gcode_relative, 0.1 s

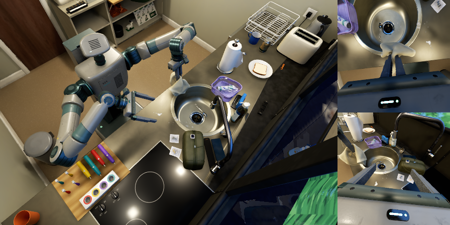R 541 -13 1166, 56 64 -53, 75 -66 0, 128. L 458 312 1075, 20 0 -98, -2 -100 0, 10. Base. Camera 921 -347 2065, -30 37 -88, 73 68 4

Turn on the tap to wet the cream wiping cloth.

T2 G91 G1 X0.0 Y0.0 Z0.0 A0.0 B0.0 C0.0 S6.2
